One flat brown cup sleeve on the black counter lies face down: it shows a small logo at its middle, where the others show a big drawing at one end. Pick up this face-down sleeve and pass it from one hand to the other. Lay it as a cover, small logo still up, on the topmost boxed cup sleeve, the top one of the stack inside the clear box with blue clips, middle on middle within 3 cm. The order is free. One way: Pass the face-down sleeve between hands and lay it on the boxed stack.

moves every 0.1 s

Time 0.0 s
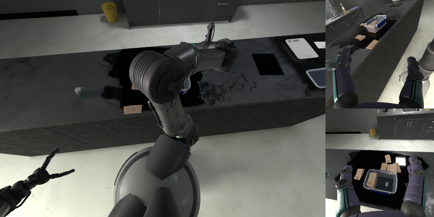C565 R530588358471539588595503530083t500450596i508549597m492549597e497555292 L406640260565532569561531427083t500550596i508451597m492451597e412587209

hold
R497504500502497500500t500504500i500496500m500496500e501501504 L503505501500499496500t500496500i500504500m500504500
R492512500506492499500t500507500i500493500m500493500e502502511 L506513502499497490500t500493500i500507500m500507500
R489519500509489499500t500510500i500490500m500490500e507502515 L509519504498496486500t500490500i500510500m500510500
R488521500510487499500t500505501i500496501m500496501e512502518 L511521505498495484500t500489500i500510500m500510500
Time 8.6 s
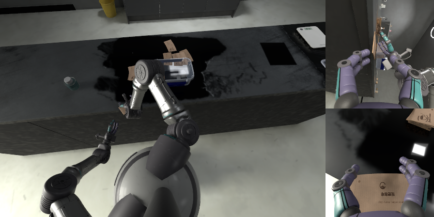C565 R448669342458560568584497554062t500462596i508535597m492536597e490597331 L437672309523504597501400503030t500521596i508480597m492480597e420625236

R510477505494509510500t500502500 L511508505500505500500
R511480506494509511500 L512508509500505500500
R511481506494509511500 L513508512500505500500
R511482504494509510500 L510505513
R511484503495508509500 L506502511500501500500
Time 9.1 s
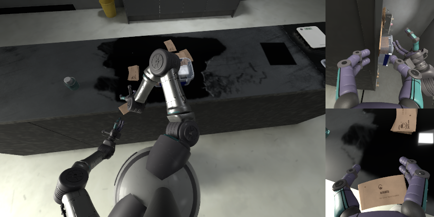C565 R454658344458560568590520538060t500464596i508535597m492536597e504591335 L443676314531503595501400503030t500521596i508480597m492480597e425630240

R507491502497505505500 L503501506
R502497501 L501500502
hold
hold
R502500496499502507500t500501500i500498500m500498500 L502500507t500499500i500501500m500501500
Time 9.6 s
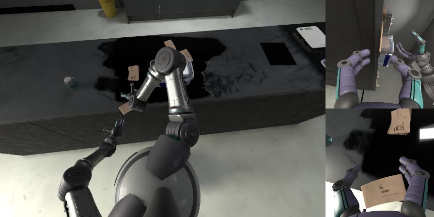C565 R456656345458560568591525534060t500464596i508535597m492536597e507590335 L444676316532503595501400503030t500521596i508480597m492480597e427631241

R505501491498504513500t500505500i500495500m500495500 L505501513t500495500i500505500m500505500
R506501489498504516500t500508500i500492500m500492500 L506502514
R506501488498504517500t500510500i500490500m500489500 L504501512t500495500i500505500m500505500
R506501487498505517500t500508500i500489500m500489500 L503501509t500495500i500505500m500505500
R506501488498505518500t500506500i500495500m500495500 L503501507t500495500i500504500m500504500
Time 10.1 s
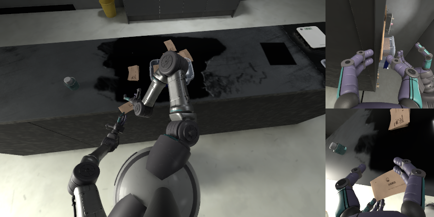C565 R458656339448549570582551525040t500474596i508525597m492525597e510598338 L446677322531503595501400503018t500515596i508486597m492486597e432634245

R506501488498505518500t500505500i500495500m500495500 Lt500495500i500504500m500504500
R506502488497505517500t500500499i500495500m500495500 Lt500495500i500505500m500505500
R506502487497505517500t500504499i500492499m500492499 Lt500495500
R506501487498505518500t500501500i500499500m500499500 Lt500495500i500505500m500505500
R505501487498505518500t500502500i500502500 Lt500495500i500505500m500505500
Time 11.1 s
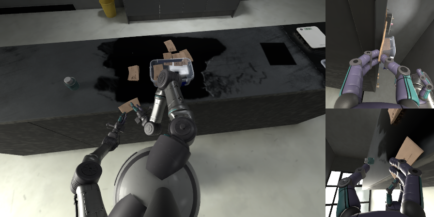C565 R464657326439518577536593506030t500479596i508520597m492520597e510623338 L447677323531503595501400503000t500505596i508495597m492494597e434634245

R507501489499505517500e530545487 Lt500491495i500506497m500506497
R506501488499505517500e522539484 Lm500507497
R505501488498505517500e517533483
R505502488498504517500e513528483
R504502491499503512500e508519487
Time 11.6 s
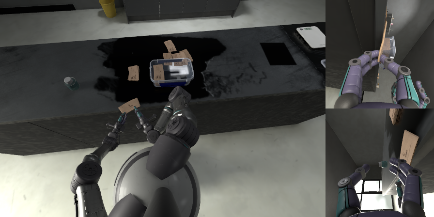C565 R467658320444502583504600501030t500479596i508520597m492520597e521644329 L447677323531503595501400503000t500505595i508495596m492495596e434635245

R502500496499501505500e504508494
hold
R500500500500500500500
L500499500
R499500500 L500493499
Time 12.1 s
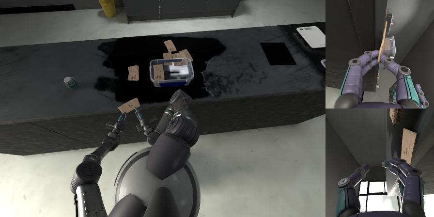C565 R467658319445500584500600500030t500479596i508520597m492520597e522646328 L447677323531503595501400503000t500505595i508495596m492495596e433634245

R496500500 L500482497
R487500501e497506496 L494472497500498500500
R477500503e495510493 L485467499500495500500
R465500508e489512491 L475470503500493500500
R454500514e479510492 L464480508500492500500
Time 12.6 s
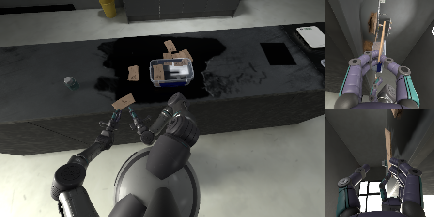C565 R457658321445500584500600500030t500479596i508520597m492520597e519650325 L440664323525504597501400503000t500505595i508495596m492495596e425622243

R452500516e473506495 L461487510500492499500
R456499515e471502496 L464490509500493500500
R469499509 L475493506500495500500
R487499503 L490497502500498500500
hold
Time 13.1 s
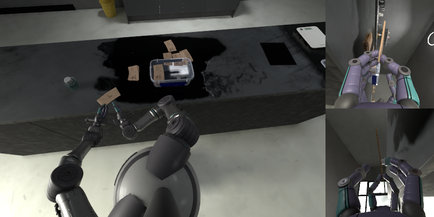C565 R438658327445500584500600500030t500479596i508520597m492520597e507651323 L425659327515504599500400504000t500505595i508495596m492495596e425621243

R501500500
hold
R498500504t500503500i500496500m500496500
R494499509t500504500i500495500m500495500
R493499512t500504500i500495500m500495500
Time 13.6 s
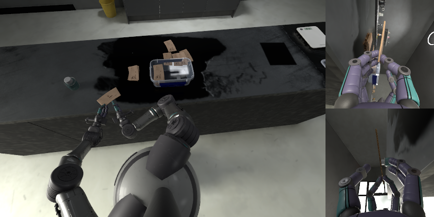C565 R437658329445500584500600500025t500481596i508518597m492518597e507650324 L425659327515504599500400504000t500505595i508495596m492495596e425621243

R493500512t500504500i500495500m500495500
R494500509t500504500i500495500m500495500
R496500507t500504500i500495500m500495500
R497499504t500504500i500495500m500495500
Rt500504500i500495500m500495500
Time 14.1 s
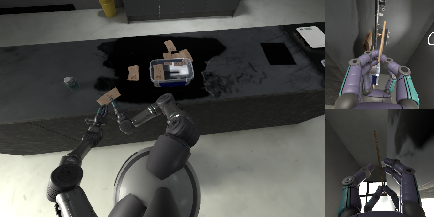C565 R434658334445500584500600500013t500487596i508511597m492511597e506649325 L425659327515504599500400504000t500505595i508495596m492495596e425621243

Rt500504500i500495500m500495500
Rt500504500i500495500m500495500
Rt500504500i500495500m500495500
Rt500504501i500495500m500495500
Rt500504501i500496500
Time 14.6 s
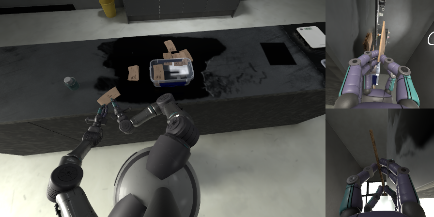C565 R434658334445500584500600500001t500492596i508504597m492505598e506649325 L425659327515504599500400504000t500505595i508495596m492495596e425621243

Rt500501500i500499500m500497499
Rt500505497i500496498m500494497
Rt500508495i500493496m500492496
Lt500493497
Rt500509496m500492496 L500499500t500497499i500503499m500503499
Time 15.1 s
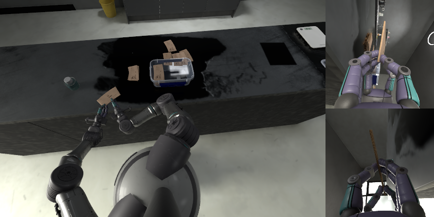C565 R434658334445500584500600500000t500493596i508502597m492504597e506649325 L425659327515504599500400503000t500505596i508495596m492495596e425621243

R500498500 L500498500t500500499i500499500m500499500
R500497500 L500497500t500500499
R500496500 L500496500t500501500i500499500m500499500
R501495500 L500494500t500501500i500499500m500499500
R501493500 L500493499t500502500i500498500m500498500
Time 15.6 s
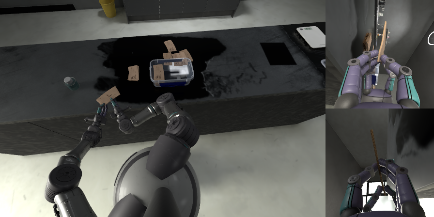C565 R434656334445500584500600500000t500493596i508503597m492504597e506648325 L425657327515504599500400504002t500507596i508493597m492493597e424620243

R503492502499498499500 L500494494t500505500i500495500m500495500
R508492506498496497500 L498495485t500509500i500492500m500492500
R515490510497492495500 L489496478t500511500i500489500m500489500
R520487514496489493500 L478498474t500512500i500488500m500488500
R523484517496487491500 L475500477t500512500i500487500m500487500
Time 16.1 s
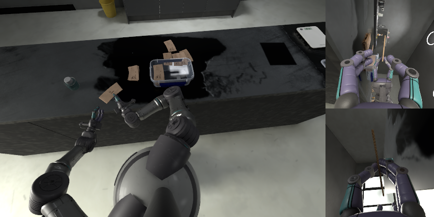C565 R440651338436508577507600496000t500493596i508503597m492503597e516640332 L420655318515503599500400503024t500518596i508482597m492482597e418615236

R524483517495486491500 L477501483t500512500i500487500m500487500
R525484517495486491500 L484501490t500512500i500488500m500488500
R526484518495486491500 Li500493500
R527484520495486491500 Li500496500m500496500
R529485522495486491500 L500499500
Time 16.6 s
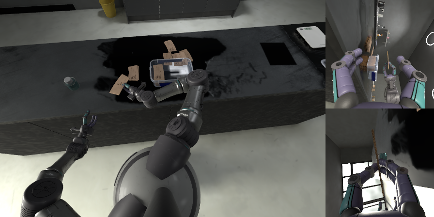C565 R453643348421526556526596492000t500493596i508503597m492503597e540616334 L413655314515504599500400504054t500533596i508468597m492468597e416615233

R533487524495487491500
R537489526495487491500e528460479
R538492527496487492500 L500500500
R539496528497488493500
R540499528497490494500
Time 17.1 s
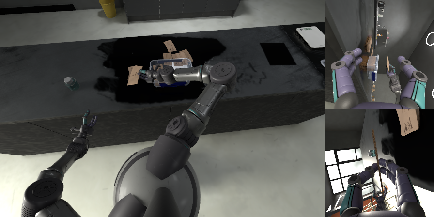C565 R473639362416542533543590493000t500493596i508503597m492503597e554597324 L413656314515504599500400504055t500534596i508467597m492468597e416615233

R540502528497492495500
R540504528497493495500
R540505528497493495500
R538508527497492496500
R536512527498491496500
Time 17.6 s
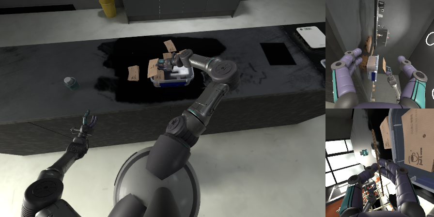C565 R495641378416551519551586495000t500493596i508503597m492503597e554596324 L413656314515504599500400504055t500534596i508467597m492468597e416615233

R527516520499490497500
R513519511499491498500
R504515505499494499500
R501507501
hold
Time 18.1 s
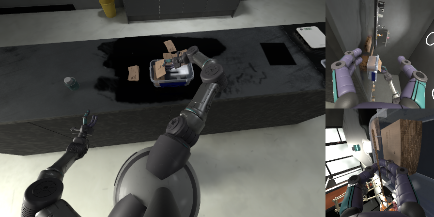C565 R502649384416554507554584500000t500493596i508503597m492503597e549606330 L413656314515504599500400504055t500534596i508467597m492468597e416615233

hold
hold
hold
R499510501
R500520503
R502521503
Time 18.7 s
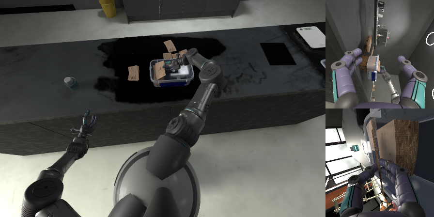C565 R502653384416554507554584500000t500493596i508503597m492503597e547608331 L413656314515504599500400504055t500534596i508467597m492468597e416615233

R503518501
R504513500
R504508500
R502504500
hold
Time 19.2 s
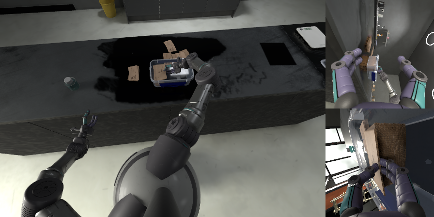C565 R504660385416554507554584500000t500494596i508504597m492503597e546612332 L413656314515504599500400504055t500534596i508467597m492468597e416615233

hold
hold
R500501500t500504498i500496499m500496499
R500502500t500499500i500499500m500499500
R500502500i500500499m500501500
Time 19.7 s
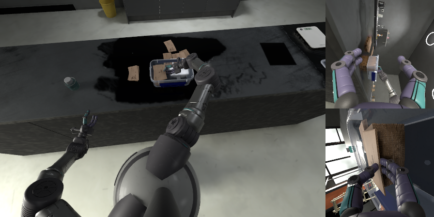C565 R504660385416554507554584500000t500493596i508505598m492504598e545613332 L413656314515504599500400504055t500534596i508467597m492468597e416615233

R500502500t500499500i500500499
R501501500t500499500i500501499m500501499
R502499500m500501499
R503499500t500495500i500505499m500505499
R504499500t500490500i500510500m500509500
